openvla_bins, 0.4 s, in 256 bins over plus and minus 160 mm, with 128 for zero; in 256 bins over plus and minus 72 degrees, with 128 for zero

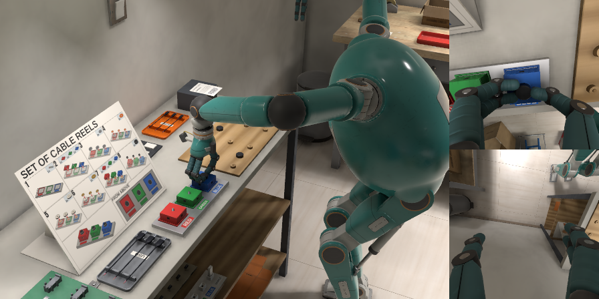R 307 -549 2379, 0 85 53, -25 51 -82, 126, tips 0 -75 146, 12 74 147, -12 74 147. L -63 84 1802, -1 85 52, 60 -42 68, 16, tips 0 18 129, 12 -15 130, -12 -16 131. Base. Camera 1058, 0 -85 -53

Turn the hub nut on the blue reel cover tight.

128 128 128 128 128 128 255 128 128 128 128 128 128 128 128 128 126 127 127 128 122 125 2 128 130 130 128 127 129 128 126 129 128 128 128
